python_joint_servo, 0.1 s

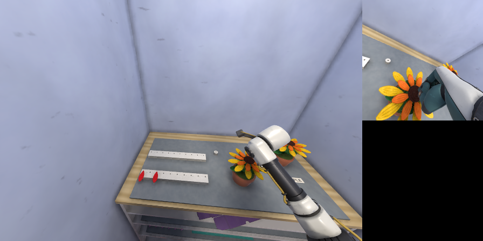R joints 14 47 120 25 -100 49, 445 -440 211, 0 -1 -100, 82 -58 0, 0, tips 24 47 83, 17 50 125, 6 44 76, -10 39 70, -22 39 63. Torso joints 393. Base. Head -10 31. Camera 86 -21 678, 84 -15 -53, -17 -99 0
arm.servo_j([0.242, 0.824, 2.095, 0.429, -1.747, 0.848])
arm.gripper.move(0.000)
arm.move_thumb(0.024, 0.047, 0.083)
arm.move_index(0.017, 0.050, 0.125)
arm.move_middle(0.006, 0.044, 0.076)
arm.move_ring(-0.010, 0.039, 0.070)
arm.move_little(-0.022, 0.039, 0.063)
torso.move(0.393)
base.move(0.000, 0.000, 0.000)
head.move(-0.172, 0.540)

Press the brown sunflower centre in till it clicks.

arm.servo_j([0.235, 0.831, 2.095, 0.433, -1.739, 0.854])
arm.move_thumb(0.021, 0.045, 0.081)
arm.move_index(0.017, 0.049, 0.125)
arm.move_middle(0.006, 0.043, 0.075)
arm.move_ring(-0.010, 0.040, 0.066)
arm.move_little(-0.022, 0.039, 0.060)
head.move(-0.171, 0.540)
